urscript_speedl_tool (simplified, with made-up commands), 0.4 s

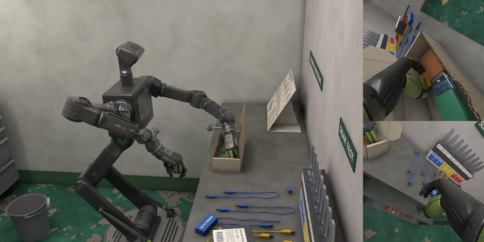R -86 849 1378, 7 100 1, 97 -7 -24, 30, tips 15 24 124, 24 69 126, 7 69 125, -10 40 66, -22 39 60. L 198 969 1678, 29 95 -7, 22 1 98, 44, tips 14 -15 125, 23 -75 125, 6 -75 125, -10 -42 56, -22 -42 51. Base. Camera 992, -3 40 92, 100 7 0

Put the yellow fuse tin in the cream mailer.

right: speedl(in_tool([0.000, 0.000, 0.000, 0.00, 0.00, 0.00]), a=5)
right: rq_move(176)
right: set_thumb([0.000, 0.000, 0.000])
right: set_index([0.000, 0.000, 0.000])
right: set_middle([0.000, 0.000, 0.000])
right: set_ring([0.000, 0.000, 0.000])
right: set_little([0.000, 0.000, 0.000])
left: speedl(in_tool([0.000, 0.000, 0.000, 0.00, 0.00, 0.00]), a=5)
left: rq_move(139)
left: set_thumb([-0.005, 0.032, 0.003])
left: set_index([0.002, -0.018, 0.002])
left: set_middle([0.000, -0.016, 0.003])
left: set_ring([0.000, 0.000, 0.000])
left: set_little([0.000, 0.000, 0.000])
set_base([0.000, 0.000, 0.000])
